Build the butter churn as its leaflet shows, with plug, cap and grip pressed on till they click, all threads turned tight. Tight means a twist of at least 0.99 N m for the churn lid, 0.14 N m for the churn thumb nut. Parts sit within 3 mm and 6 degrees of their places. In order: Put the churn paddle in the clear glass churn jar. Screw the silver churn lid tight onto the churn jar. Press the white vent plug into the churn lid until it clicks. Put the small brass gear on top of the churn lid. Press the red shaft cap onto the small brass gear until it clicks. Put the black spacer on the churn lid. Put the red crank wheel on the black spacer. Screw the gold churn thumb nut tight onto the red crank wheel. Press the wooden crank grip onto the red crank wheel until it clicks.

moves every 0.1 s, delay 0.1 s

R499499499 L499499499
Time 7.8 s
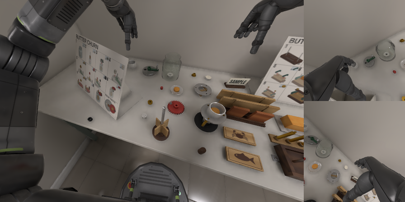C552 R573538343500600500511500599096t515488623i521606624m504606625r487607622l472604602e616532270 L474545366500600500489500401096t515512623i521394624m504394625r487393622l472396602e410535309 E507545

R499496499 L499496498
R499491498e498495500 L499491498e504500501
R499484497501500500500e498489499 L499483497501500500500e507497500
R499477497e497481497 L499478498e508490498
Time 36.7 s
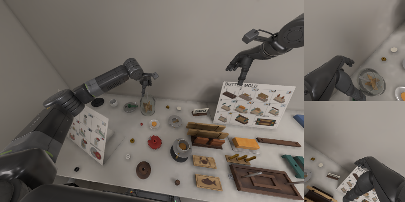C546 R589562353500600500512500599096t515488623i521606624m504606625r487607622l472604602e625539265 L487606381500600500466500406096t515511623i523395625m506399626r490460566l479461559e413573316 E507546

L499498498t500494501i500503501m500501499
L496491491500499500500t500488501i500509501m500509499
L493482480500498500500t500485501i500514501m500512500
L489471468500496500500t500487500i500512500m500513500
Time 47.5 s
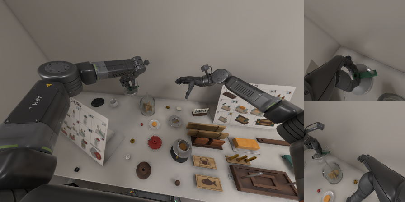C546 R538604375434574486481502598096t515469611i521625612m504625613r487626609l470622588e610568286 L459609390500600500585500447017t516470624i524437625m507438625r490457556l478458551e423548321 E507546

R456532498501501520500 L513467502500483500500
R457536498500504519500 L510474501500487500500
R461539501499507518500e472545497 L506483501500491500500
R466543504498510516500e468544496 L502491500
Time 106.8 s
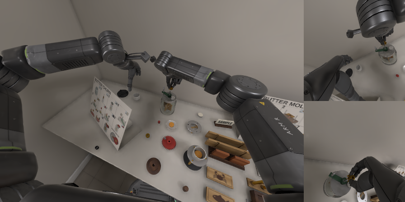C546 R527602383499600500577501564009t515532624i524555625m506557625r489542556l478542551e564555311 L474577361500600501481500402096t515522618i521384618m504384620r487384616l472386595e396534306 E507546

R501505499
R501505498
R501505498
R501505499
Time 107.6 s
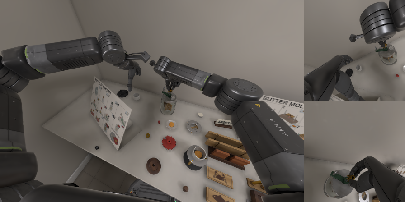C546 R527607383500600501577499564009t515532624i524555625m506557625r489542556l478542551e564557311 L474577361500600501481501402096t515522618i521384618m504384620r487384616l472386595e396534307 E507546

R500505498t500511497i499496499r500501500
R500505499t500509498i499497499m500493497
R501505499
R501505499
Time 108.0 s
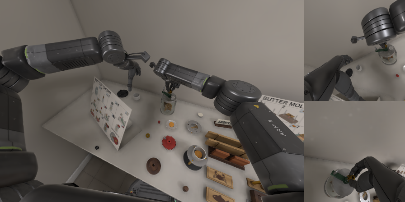C546 R527609383500600501577499564010t515532624i524555625m506557625r490543556l478542551e564558311 L474577361500600501481501402096t515522618i521384618m504384620r487384616l472386595e396534307 E507546

R501505499i499498499
R501505499
R500505499
R500505499
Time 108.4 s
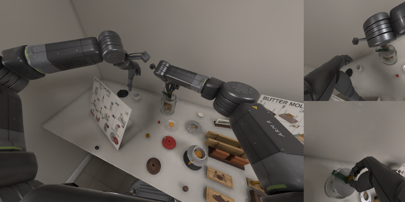C546 R527612383500600501577499564010t515531625i523555625m507557625r490543556l478542551e564560311 L474577361500600501481501402096t515522618i521384618m504384620r487384616l472386595e395534307 E507546

R500505499t501512496i499497499m499493496
R500505499t501514496i499496499m499492496
R500504499
R500499499m500491496
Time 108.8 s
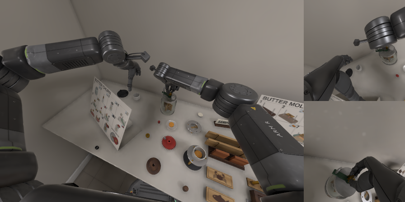C546 R527614383501600501577499564010t514532624i523556625m506558625r490543556l478542551e564561311 L474577361500600501481501402096t515522618i521384618m504384620r487384616l472386595e395534307 E507546

Rt502513496
hold
hold
hold
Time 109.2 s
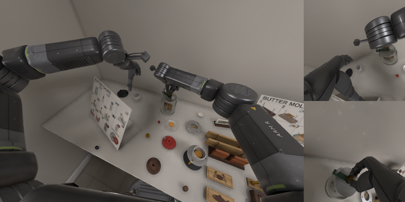C546 R527614383500600501577499564009t514532624i523555625m507558625r490543556l478542551e564561311 L474577361500600500481500402096t515522618i521384618m504384620r487384616l472386595e396534307 E507546

hold
hold
R501499499
hold
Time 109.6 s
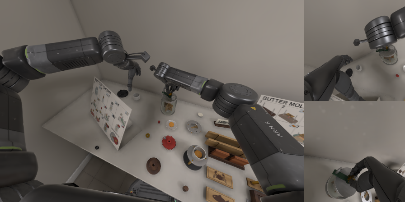C546 R527613383500600501577499564009t514532624i523555625m507558625r490543556l478542551e564561311 L474577361500600501481501402096t515522618i521384618m504384620r487384616l472386595e396534307 E507546

hold
hold
hold
Rt501507498i500498499m499495498
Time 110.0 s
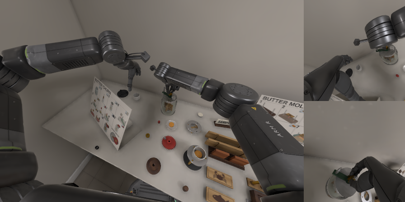C546 R527613383500600501577499564009t514532624i523555625m507558625r490543556l478542551e564561311 L474577361500600501481501402096t515522618i521384618m504384620r487384616l472386595e396534307 E507546

R499500500t500501500i500499500m500499500
Rt500499500i500501500m500501500
Rt500499500i500502500m501502500
Rt500498500i500504500m500502499
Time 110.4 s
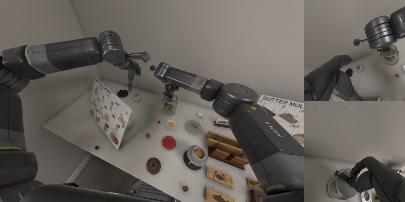C546 R527614384500600501577499564012t514531624i523556625m507560625r490543556l478542551e564561310 L474577361500600500481500402096t515522618i521384618m504384620r487384616l472386595e396534307 E507546

R500498498t500497500i500504500m500502500
Rt501494500i500510500m500508500r500498503l501498502
Rt501497500r500497504l501498503
Rm500505500r500498507l501498506
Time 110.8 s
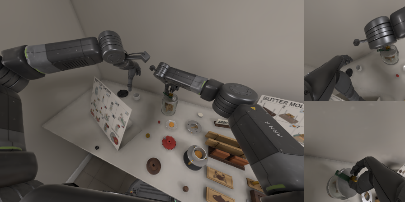C546 R527613383500600501577499564022t514527624i523563625m507565625r490542557l478541552e564561310 L474577361500600501481501402096t515522618i521384618m504384620r487384616l472386595e396534306 E507546

Rm499501500
Rr500499503
Rr500500502l500500502
R501493498r500500502l500500502
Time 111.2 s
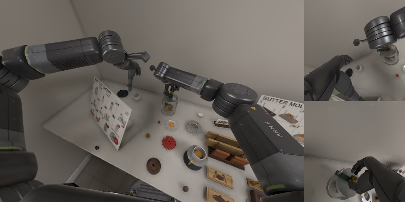C546 R527613383500600501577499564026t515526624i523567625m506567625r490540564l479539558e564561310 L474577361500600501481501402096t515522618i521384618m504384620r487384616l472386595e396534306 E507546

R501483498r500500502
R501476499r500500502
R501476499
R501483499
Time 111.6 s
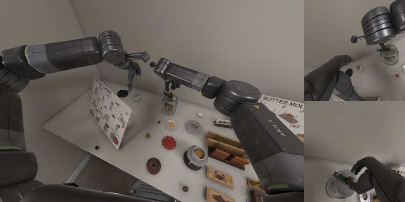C546 R527606383500600501577499564026t515526624i523567625m506567625r490540566l478539559e564558311 L474577361500600501481501402096t515522618i521384618m504384620r487384616l472386595e396534307 E507546

hold
hold
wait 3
R502499498
hold
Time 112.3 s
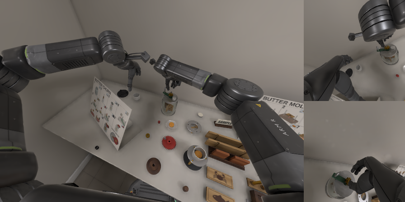C546 R527604383500600501577499564026t515526624i523567625m506567625r490540566l478539559e564557311 L474577361500600500481500402096t515522618i521384618m504384620r487384616l472386595e396534307 E507546

hold
hold
R512503491500498500500t500497500i500503500m500503500
R523508482500495500500t500496500i500504500m500504500
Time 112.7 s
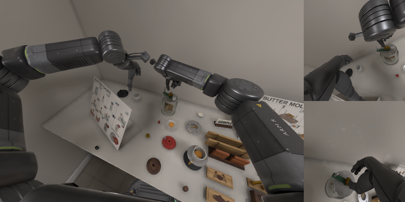C546 R527604383500600501577499564026t515526624i523567625m506567625r490540566l478539559e566557310 L474577361500600501481501402096t515522618i521384618m504384620r487384616l472386595e396534306 E507546

R536514472500491500500e554507486
R541517466499489501500e561506479
R539518459499487501500
R529515454499486500500
